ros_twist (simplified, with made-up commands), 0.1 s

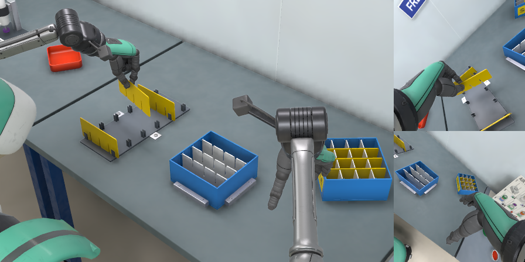R 521 -263 1026, -15 11 -98, 98 18 -13, 96, tips 15 -12 123, 21 106 124, 4 106 125, -13 107 122, -28 104 102. L 621 262 965, 9 0 -100, -99 14 -9, 0, tips 15 -42 125, 16 -55 125, 7 -44 63, -10 -41 57, -22 -41 52. Base. Camera -129 -658 1739, 57 54 -62, 67 -74 -2

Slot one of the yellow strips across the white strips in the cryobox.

right_twist: {linear: {x: 0.000, y: 0.000, z: 0.000}, angular: {x: 0.00, y: 0.00, z: 0.00}}
right_gripper: {position: 0.096}
right_thumb: {thumb_x: 0.000, thumb_y: 0.000, thumb_z: 0.000}
right_index: {index_x: 0.000, index_y: 0.000, index_z: 0.000}
right_middle: {middle_x: 0.000, middle_y: 0.000, middle_z: 0.000}
right_ring: {ring_x: 0.000, ring_y: 0.000, ring_z: 0.000}
right_little: {little_x: 0.000, little_y: 0.000, little_z: 0.000}
left_twist: {linear: {x: 0.006, y: -0.157, z: -0.001}, angular: {x: 0.01, y: 0.00, z: -0.68}}
left_gripper: {position: 0.000}
left_thumb: {thumb_x: 0.000, thumb_y: 0.000, thumb_z: 0.000}
left_index: {index_x: 0.000, index_y: 0.000, index_z: 0.000}
left_middle: {middle_x: 0.000, middle_y: 0.000, middle_z: 0.000}
left_ring: {ring_x: 0.000, ring_y: 0.000, ring_z: 0.000}
left_little: {little_x: 0.000, little_y: 0.000, little_z: 0.000}
cmd_vel: {linear: {x: 0.000, y: 0.000}, angular: {z: 0.00}}
